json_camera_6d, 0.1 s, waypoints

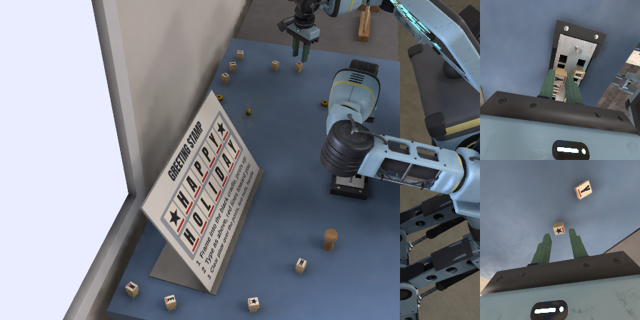R 209 -364 1780, -2 72 69, -63 -55 55, 35. L 311 -72 1464, -2 72 70, 98 17 -14, 21. Base. Camera 1033, 2 -72 -69
{"right": {"position": [0.209, -0.364, 1.780], "rotation": [-0.780, 0.421, -0.463, -0.625, -0.550, 0.554], "gripper": 0.035}, "left": {"position": [0.311, -0.072, 1.464], "rotation": [0.216, -0.676, 0.704, 0.976, 0.166, -0.140], "gripper": 0.021}, "base": [0.000, 0.000, 0.000]}

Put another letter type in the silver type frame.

{"right": {"position": [0.209, -0.364, 1.781], "rotation": [-0.780, 0.421, -0.463, -0.625, -0.550, 0.554], "gripper": 0.035}, "left": {"position": [0.312, -0.056, 1.478], "rotation": [0.209, -0.677, 0.706, 0.978, 0.161, -0.135], "gripper": 0.010}, "base": [0.000, 0.000, 0.000]}
